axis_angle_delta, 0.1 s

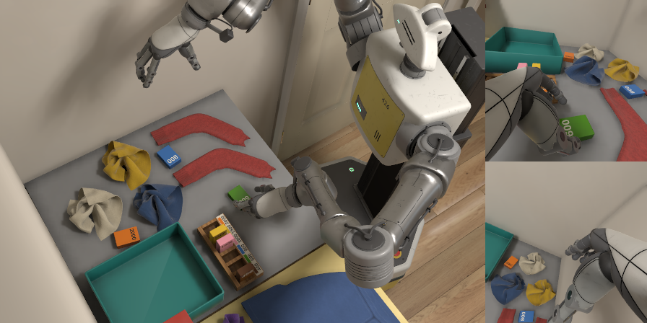R 677 -81 484, 0 0 -100, 100 0 0, 104, tips 9 -10 133, 25 112 135, 7 113 135, -11 113 131. L 517 64 60, 23 -65 -72, -94 -33 0, 40, tips 12 -12 134, 16 -89 135, 7 -47 80, -11 -44 71. Base. Camera 873 760 1504, -22 -47 -85, -94 34 6

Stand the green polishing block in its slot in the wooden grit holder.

right position: 0.0 0.0 0.0; rotation: 1.00 0.03 -0.01 0.1
left position: 0.0 0.0 -0.5; rotation: 0.87 -0.49 0.09 0.1; gripper: 4.0; thumb: 0.0 0.0 0.0; index: 0.0 0.0 0.0; middle: 0.0 0.0 0.0; ring: 0.0 0.0 0.0
